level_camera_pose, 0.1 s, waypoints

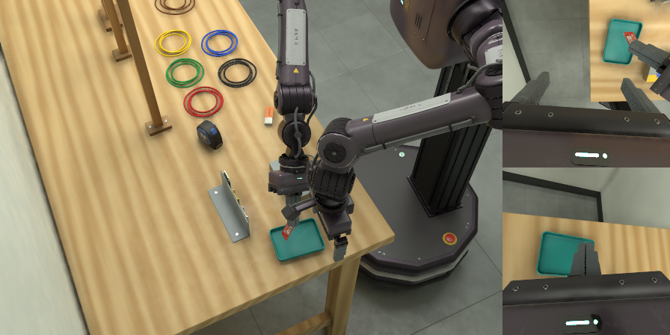R 26 1263 704, -4 72 -69, -83 -41 -38, 0. L 96 1157 616, 0 100 0, -30 0 95, 110. Camera 1363, -5 83 56, 100 6 0
R507816426496572431417459462000 L524789404500600500470500595110

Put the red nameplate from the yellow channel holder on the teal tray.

R508818425495572430417458462000
